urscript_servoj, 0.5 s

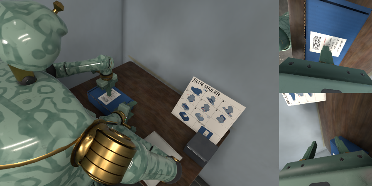R joints 42 32 -82 131 11 -119 30, 442 -101 861, 91 -3 -42, -42 0 -91, 60. L joints 61 22 -59 96 102 -126 3, 488 87 823, -2 -8 -100, 98 -20 0, 0. Torso joints 273. Base. Camera -45 -363 1532, 64 31 -71, 50 -86 8
servoj([0.7315, 0.5566, -1.4318, 2.2892, 0.1837, -2.0709, 0.5224]) # right
rq_move(116) # right
servoj([1.0667, 0.3827, -1.0354, 1.6698, 1.7829, -2.1988, 0.0443]) # left
rq_move(255) # left
set_torso([0.273])
set_base([0.000, 0.000, 0.0000])

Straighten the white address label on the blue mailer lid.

servoj([0.7301, 0.5539, -1.4313, 2.2872, 0.1835, -2.0732, 0.5227]) # right
servoj([1.0057, 0.4338, -1.0474, 1.7895, 1.7695, -2.1994, 0.1027]) # left
set_base([0.000, 0.000, 0.0002])
